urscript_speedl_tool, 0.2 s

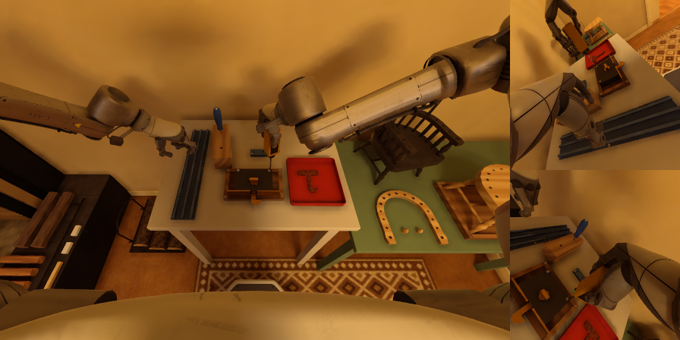R 45 452 434, 5 100 1, -37 1 93, 36, tips 14 23 134, 25 75 136, 6 75 135, -11 75 131. L -253 527 428, 1 100 0, -98 1 -17, 27, tips 15 -20 122, 16 -81 124, 7 -47 80, -11 -44 71. Base. Head 0 55. Camera 680, 0 82 57, 100 0 0

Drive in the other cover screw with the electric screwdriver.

speedl(in_tool([0.083, 0.036, -0.061, 0.03, 0.02, 0.10]), a=5) # right
rq_move(204) # right
set_thumb([0.000, 0.000, 0.000]) # right
set_index([0.000, 0.000, 0.000]) # right
set_middle([0.000, 0.000, 0.000]) # right
set_ring([0.000, 0.000, 0.000]) # right
speedl(in_tool([0.002, -0.002, -0.002, 0.00, 0.00, 0.00]), a=5) # left
rq_move(187) # left
set_thumb([0.000, 0.000, 0.000]) # left
set_index([0.000, 0.000, 0.000]) # left
set_middle([0.000, 0.000, 0.000]) # left
set_ring([0.000, 0.000, 0.000]) # left
set_base([0.000, 0.000, 0.00])
set_head([0.00, 0.00])
